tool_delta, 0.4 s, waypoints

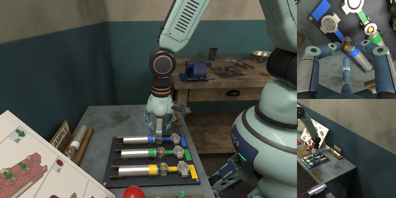R 36 368 434, -1 100 0, -91 -1 -41, 37, tips 0 -22 147, 24 14 148, -25 15 148. Base. Camera 432, 0 48 88, 100 1 0

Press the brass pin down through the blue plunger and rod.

R502499484500500500494t500500500i497497499m505497499
